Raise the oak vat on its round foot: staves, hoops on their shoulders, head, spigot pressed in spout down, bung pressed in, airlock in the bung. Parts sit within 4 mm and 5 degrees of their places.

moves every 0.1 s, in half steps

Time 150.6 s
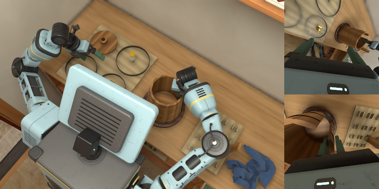C568 R551799369505600499597494475031e570738295 L445771405548588496584453473110e362774395

hold
R500486500
R498462501
R499444498500498500500
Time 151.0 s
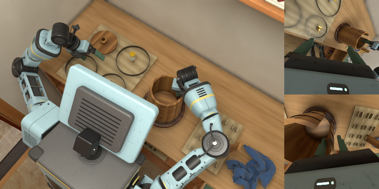C568 R551795369505600499597495475036e569736295 L445771405548588496584453473110e362774395

R501438495500492500500
R516450484500480500500
R533468466500466500500
R549486450500450500500e534498443
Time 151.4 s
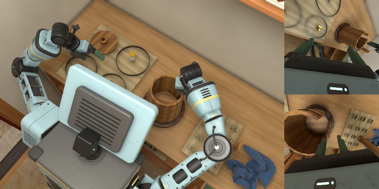C568 R554785365506600500599494490036e571732290 L445771405548588496584453473110e362774395

R559496442500438500500e537504434
R559500439499430498500
R558500440499428498500
R555502444500428500500
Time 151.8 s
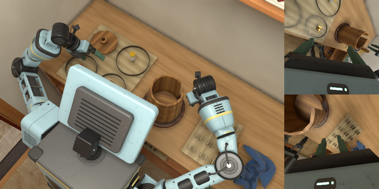C568 R567784352506600503592493538036e579735275 L445771405548588496584453473110e362774394

R553500448500428500500
R551500449499428498500
R548500451500428500500
R548500451500428500500e513514443
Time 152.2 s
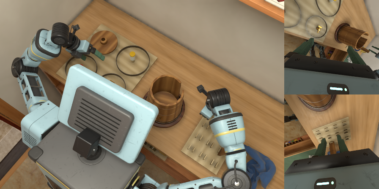C568 R578784341504600506559493580036e584740261 L445771405548588496584453473110e362774394

R548500451500428500500
R548500451500428500500
R549502450499426498500
R551500449499426498500
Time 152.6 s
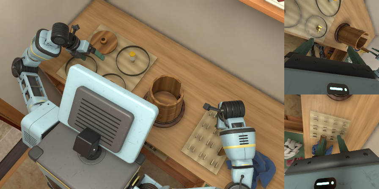C568 R589784330501600508509492599036e586744250 L445771405548588496584453473110e362774395

R550500447500428500500
R552500446500428500500
R554500442500428500500e499510459
R558500438500428500500e497508460
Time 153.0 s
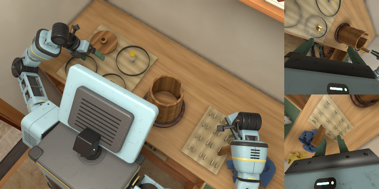C568 R600784318497600508457492590036e587747241 L445771405548588496584453473110e362774395

R562500436500428500500e496510463
R556510441500436500500
R542528457500452500500
R524544474499472498500
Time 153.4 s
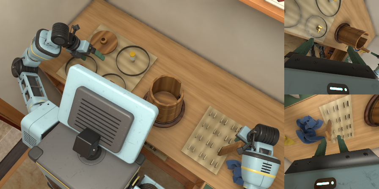C568 R612787306494600506422491561036e586750234 L445771405548588496584453473110e362774394

R508554490499488498500
R497558499
R495558503
R497544502
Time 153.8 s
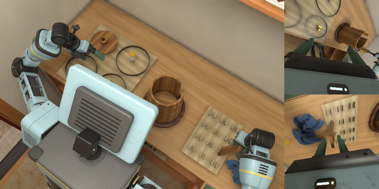C568 R612799305494600505418492557036e586754232 L445771405548588496584453473110e362774394

R498520501
hold
hold
R500500500500500500464
hold
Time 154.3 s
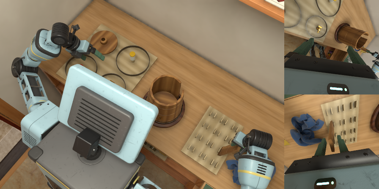C568 R612801306494600505418492557036e586755231 L445771405548588496584453473110e362774394

hold
hold
hold
hold
